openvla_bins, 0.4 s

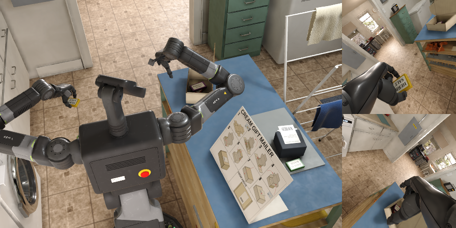R -29 -209 1617, 15 59 79, -53 -63 57, 62, tips 15 -6 125, 15 100 126, 6 43 75, -10 40 66, -21 39 59. L -479 -60 1676, 11 62 78, -26 77 -58, 24, tips 16 -21 124, 16 -76 125, 6 -45 63, -10 -43 56, -22 -42 51. Base. Camera 1412, -4 -68 -73

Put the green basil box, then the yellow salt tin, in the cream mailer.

216 117 118 139 165 171 167 128 128 128 128 128 128 128 128 127 128 128 128 128 128 128 129 128 127 128 128 128 22 128 128 128 128 128 128 128 128 128 128 128 128 128 128 128 128 128 128
